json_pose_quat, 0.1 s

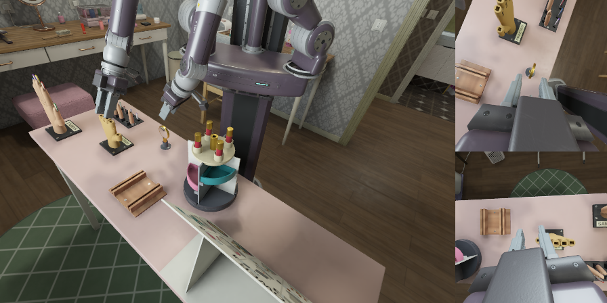R 350 -404 204, 48 -14 -86, -28 -96 0, 31. L 245 -235 182, -13 -49 -86, -97 25 0, 38. Base. Camera 871 96 618, -74 -12 -66, -24 97 9
{"right": {"position": [0.350, -0.404, 0.204], "rotation": [0.037, 0.956, -0.139, 0.258], "gripper": 0.031}, "left": {"position": [0.245, -0.235, 0.182], "rotation": [0.210, 0.590, -0.763, 0.160], "gripper": 0.038}, "base": [0.000, 0.000, 0.000]}

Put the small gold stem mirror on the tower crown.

{"right": {"rotation": [0.036, 0.956, -0.138, 0.258]}, "left": {"position": [0.234, -0.260, 0.162], "rotation": [0.228, 0.537, -0.798, 0.151]}}
